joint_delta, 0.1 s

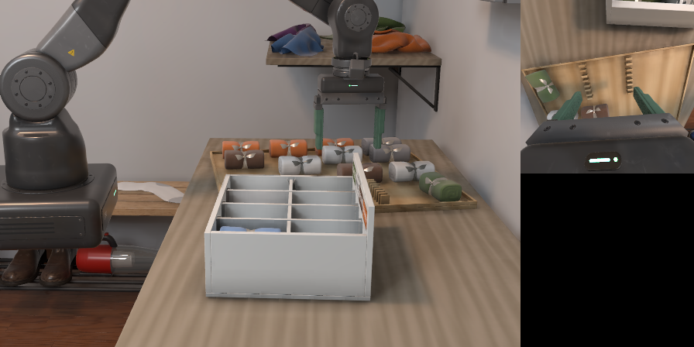R joints -2 44 76 0 60 92, 611 -43 119, 0 0 -100, -100 0 0, 96. Torso joints 425. Base. Camera 363 -1267 419, 7 96 -28, 100 -7 0

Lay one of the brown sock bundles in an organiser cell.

R456531474498491525500
